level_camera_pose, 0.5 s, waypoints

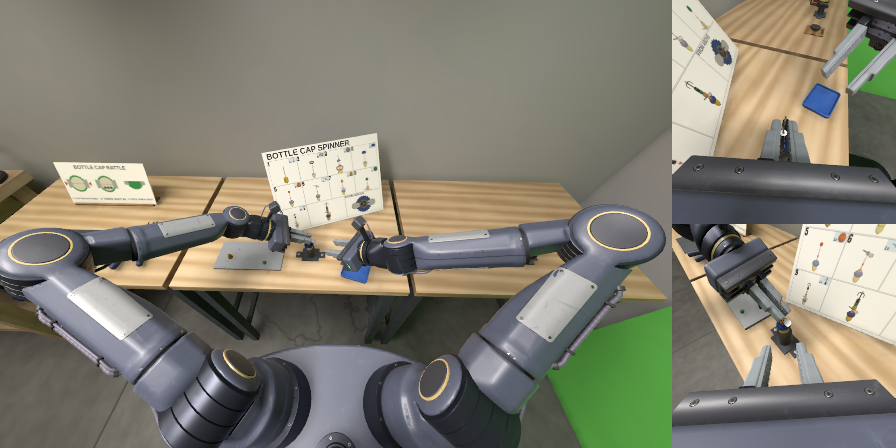R -7 551 370, -67 57 47, 57 0 82, 31. L -92 582 425, 81 56 17, 20 0 -98, 8. Base. Camera 685, 0 77 64, 100 0 0
R498638342433557547557500582031 L477646356581556517520500402008 B500500500

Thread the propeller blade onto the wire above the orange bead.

L477645356581556517520500402027
